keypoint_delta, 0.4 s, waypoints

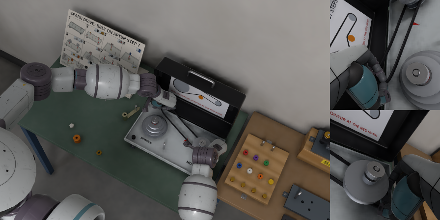R 295 1695 715, 0 100 0, 73 0 69, 4, tips 26 41 133, 27 76 135, 9 55 93. L 63 1677 955, -19 96 20, -98 -19 -6, 0, tips 24 -48 134, 28 -67 135, 9 -56 79. Base. Camera 2537, 4 87 49, 100 -5 0

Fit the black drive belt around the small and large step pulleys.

R504482497496500497503500503t496499500i500500500m500500500 L491499511497499499505501499t501493496i501506497m500500500 B500500500
